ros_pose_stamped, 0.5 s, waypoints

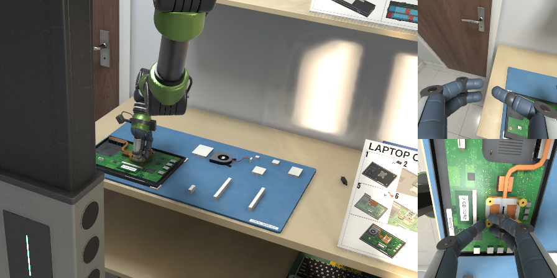R 440 68 900, 5 0 -100, 99 14 5, 4, tips 0 -11 145, 12 10 147, -12 10 147. L 461 371 1152, 71 15 -68, 18 -98 -2, 12, tips 0 15 129, 12 -14 130, -12 -14 131. Base. Camera -997 -737 1854, 82 33 -47, 41 -91 7
right_pose: {position: {x: 0.4398, y: 0.0685, z: 0.9004}, orientation: {x: 0.655, y: 0.756, z: 0.019, w: 0.020}}
right_gripper: {position: 0.0039}
right_thumb: {thumb_x: 0.0000, thumb_y: -0.0114, thumb_z: 0.1452}
right_index: {index_x: 0.0115, index_y: 0.0095, index_z: 0.1466}
right_middle: {middle_x: -0.0115, middle_y: 0.0097, middle_z: 0.1468}
left_pose: {position: {x: 0.4610, y: 0.3713, z: 1.1515}, orientation: {x: -0.914, y: -0.079, z: -0.394, w: 0.046}}
left_gripper: {position: 0.0125}
left_thumb: {thumb_x: 0.0000, thumb_y: 0.0152, thumb_z: 0.1293}
left_index: {index_x: 0.0115, index_y: -0.0144, index_z: 0.1301}
left_middle: {middle_x: -0.0115, middle_y: -0.0143, middle_z: 0.1305}
base: {forward: 0.0000, left: 0.0000, turn_left: 0.000}

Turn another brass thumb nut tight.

right_pose: {position: {x: 0.4407, y: 0.0708, z: 0.8993}, orientation: {x: 0.908, y: 0.418, z: 0.014, w: 0.029}}
right_gripper: {position: 0.0000}
right_thumb: {thumb_x: 0.0000, thumb_y: -0.0050, thumb_z: 0.1422}
right_index: {index_x: 0.0115, index_y: 0.0049, index_z: 0.1447}
right_middle: {middle_x: -0.0115, middle_y: 0.0039, middle_z: 0.1447}
left_pose: {position: {x: 0.4612, y: 0.3714, z: 1.1514}, orientation: {x: -0.914, y: -0.079, z: -0.394, w: 0.046}}
left_thumb: {thumb_x: 0.0000, thumb_y: 0.0145, thumb_z: 0.1291}
left_index: {index_x: 0.0115, index_y: -0.0145, index_z: 0.1301}
left_middle: {middle_x: -0.0115, middle_y: -0.0137, middle_z: 0.1304}
base: {forward: -0.0001, left: -0.0001, turn_left: 0.000}
